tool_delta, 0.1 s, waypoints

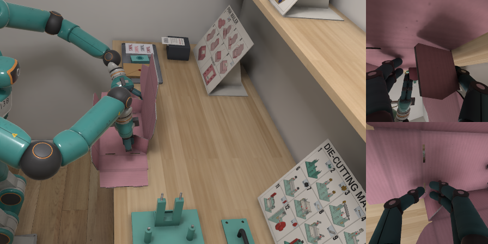R -78 853 926, 12 97 23, -21 -20 96, 9, tips 0 -13 145, 12 13 146, -12 12 146. L -88 870 1134, 45 55 -71, 88 -13 45, 100, tips 0 59 145, 12 -57 147, -12 -58 147. Base. Camera 1723, 8 62 78, 99 -13 0

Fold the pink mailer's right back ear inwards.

R491523507501500500501t500499500i500499500m500500500 L509499506498501503499t500499500i500500501m500500500 B500500500
